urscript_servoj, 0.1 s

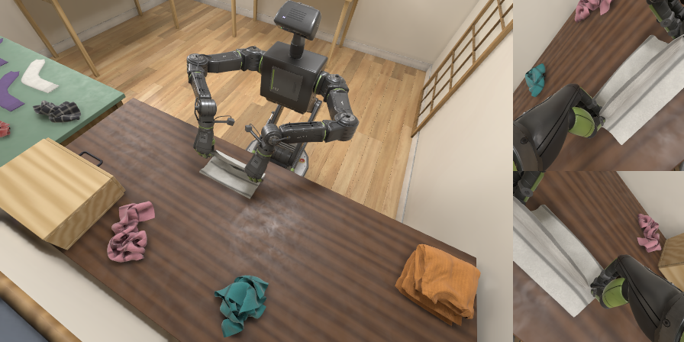R joints 102 29 -98 78 86 -71 38, 585 -123 69, -23 -5 -97, 95 22 -24, 0, tips 16 39 123, 21 48 125, 5 46 125, -12 47 122, -28 49 109. L joints 100 27 -94 77 84 -74 39, 583 100 72, -23 5 -97, -95 23 23, 0, tips 15 -40 122, 22 -48 125, 4 -46 125, -12 -47 121, -28 -49 109. Torso joints 245. Base. Camera 1064 328 886, -51 -24 -83, -48 87 5
servoj([1.7768, 0.5069, -1.7020, 1.3596, 1.5074, -1.2470, 0.6563]) # right
rq_move(255) # right
set_thumb([0.016, 0.039, 0.123]) # right
set_index([0.021, 0.048, 0.125]) # right
set_middle([0.005, 0.046, 0.125]) # right
set_ring([-0.012, 0.047, 0.122]) # right
set_little([-0.028, 0.049, 0.109]) # right
servoj([1.7400, 0.4626, -1.6343, 1.3519, 1.4588, -1.2879, 0.6863]) # left
rq_move(255) # left
set_thumb([0.015, -0.040, 0.122]) # left
set_index([0.022, -0.048, 0.125]) # left
set_middle([0.004, -0.046, 0.125]) # left
set_ring([-0.012, -0.047, 0.121]) # left
set_little([-0.028, -0.049, 0.109]) # left
set_torso([0.245])
set_base([0.000, 0.000, 0.0000])

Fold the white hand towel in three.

servoj([1.7452, 0.4206, -1.6922, 1.1673, 1.5768, -1.3069, 0.5342]) # right
set_thumb([0.020, 0.074, 0.102]) # right
set_index([0.018, 0.024, 0.112]) # right
set_middle([0.005, 0.036, 0.119]) # right
set_little([-0.027, 0.049, 0.109]) # right
servoj([1.7138, 0.3763, -1.6287, 1.1582, 1.5241, -1.3424, 0.5640]) # left
set_thumb([0.020, -0.073, 0.103]) # left
set_index([0.018, -0.025, 0.112]) # left
set_middle([0.005, -0.035, 0.118]) # left
